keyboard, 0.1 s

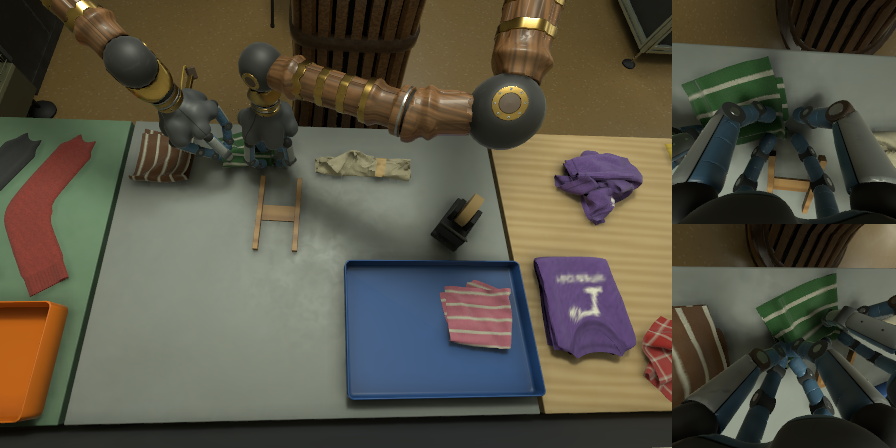R -227 759 490, 33 94 0, 66 -23 -71, 7, tips 0 -5 181, 10 3 177, 1 21 174, -7 6 182. L -109 781 500, -4 100 0, 66 2 75, 42, tips 0 31 179, 30 1 178, 0 -30 179, -29 0 179. Base. Camera 800, 6 93 37, 100 -7 0

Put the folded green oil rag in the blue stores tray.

R> x7 L> a1 x8 thumb 0 -1 0 index -1 -1 0 middle 0 1 0 ring 1 0 0
